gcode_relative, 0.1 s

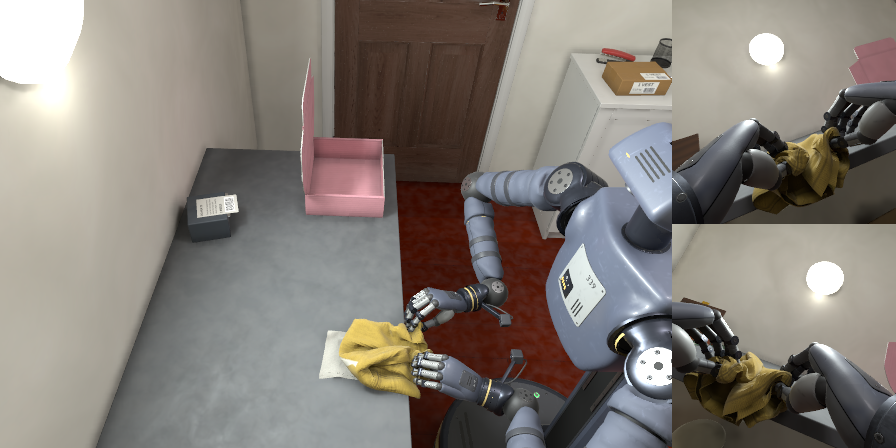R 405 -68 836, 73 42 -55, 61 -3 79, 0, tips 16 45 121, 21 59 125, 4 58 124, -12 55 122, -28 58 109. L 401 25 834, 69 -48 -54, -61 3 -79, 0, tips 16 -44 122, 21 -60 125, 4 -58 125, -13 -55 122, -28 -56 110. Base. Camera 603 636 1879, -1 -71 -70, -100 0 1

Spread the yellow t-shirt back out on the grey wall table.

T1 G91 G1 X3.0 Y-0.1 Z4.9 A0.1 B-0.3 C-0.3 S0.0
T2 G91 G1 X3.2 Y2.3 Z5.1 A0.0 B0.0 C0.0 S0.0
